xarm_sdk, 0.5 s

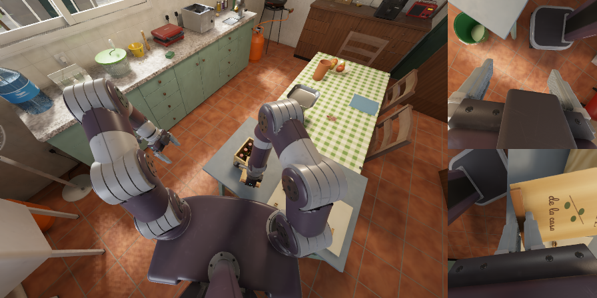R 294 -102 173, 0 -2 -100, 97 -24 0, 13. L 360 301 306, -5 -40 -92, -99 14 0, 94. Base. Camera 11 9 949, 52 6 -85, 11 -99 0
right.set_servo_cartesian([293.9, -101.6, 172.9, 179.9, 1.0, 76.1])
right.set_gripper_position(116)
left.set_servo_cartesian([360.3, 300.9, 306.3, -179.8, -23.5, -98.0])
left.set_gripper_position(850)
base.move(0.0, 0.0, 0.0)

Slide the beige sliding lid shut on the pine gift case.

right.set_servo_cartesian([299.3, 14.0, 171.1, 180.1, 0.2, 61.1])
right.set_gripper_position(0)
left.set_servo_cartesian([360.4, 301.2, 306.2, -179.8, -23.5, -98.0])
